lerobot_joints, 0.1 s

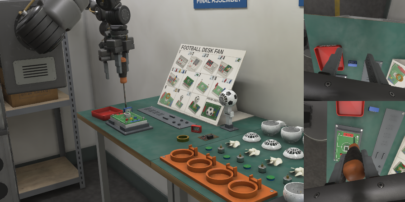R joints 130 -16 -117 104 -43 28 -88, 389 86 215, 1 1 -100, 86 51 1, 29. L joints 114 47 -119 131 -71 5 80, 411 310 152, 0 0 -100, 100 0 0, 48. Torso joints 725. Base. Camera -32 -1339 469, 34 91 -25, 93 -37 -6
{"right_j1.pos": 129.7, "right_j2.pos": -16.4, "right_j3.pos": -117.2, "right_j4.pos": 103.8, "right_j5.pos": -42.9, "right_j6.pos": 27.6, "right_j7.pos": -88.0, "right_grip.pos": 26, "left_j1.pos": 113.8, "left_j2.pos": 47.1, "left_j3.pos": -118.9, "left_j4.pos": 130.6, "left_j5.pos": -71.3, "left_j6.pos": 5.0, "left_j7.pos": 80.4, "left_grip.pos": 44, "t1.pos": 725.3, "forward.pos": 0.0, "left.pos": 0.0, "turn_left.pos": 0.0}

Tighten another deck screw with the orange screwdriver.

{"right_j1.pos": 129.7, "right_j2.pos": -16.9, "right_j3.pos": -119.3, "right_j4.pos": 101.9, "right_j5.pos": -41.2, "right_j6.pos": 28.7, "right_j7.pos": -120.2, "right_grip.pos": 19, "left_j1.pos": 113.8, "left_j2.pos": 47.1, "left_j3.pos": -118.9, "left_j4.pos": 130.5, "left_j5.pos": -71.3, "left_j6.pos": 5.1, "left_j7.pos": 80.4, "left_grip.pos": 44, "t1.pos": 725.3, "forward.pos": 0.0, "left.pos": 0.0, "turn_left.pos": 0.0}
